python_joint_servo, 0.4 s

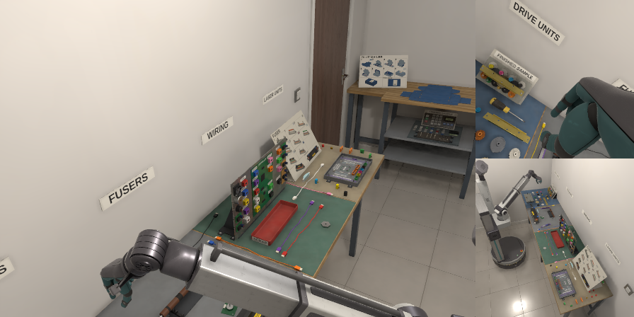R joints -20 119 218 -18 -81 32, 754 212 1248, 9 7 -99, 97 -24 7, 11, tips 15 26 122, 15 68 123, 7 36 87, -9 32 78, -18 32 70. Torso joints 601. Base. Camera 210 685 1964, 34 -81 -47, -93 -35 -6
arm.servo_j([-0.347, 2.074, 0.218, -0.313, -1.416, 0.555])
arm.gripper.move(0.011)
arm.move_thumb(0.015, 0.026, 0.122)
arm.move_index(0.015, 0.068, 0.123)
arm.move_middle(0.007, 0.036, 0.087)
arm.move_ring(-0.009, 0.032, 0.078)
arm.move_little(-0.018, 0.032, 0.070)
torso.move(0.601)
base.move(0.000, 0.000, 0.000)

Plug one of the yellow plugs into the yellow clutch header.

arm.servo_j([-0.329, 1.970, 0.189, -0.448, -1.298, 0.883])
arm.move_index(0.015, 0.069, 0.123)
arm.move_middle(0.006, 0.036, 0.087)
arm.move_little(-0.017, 0.032, 0.071)
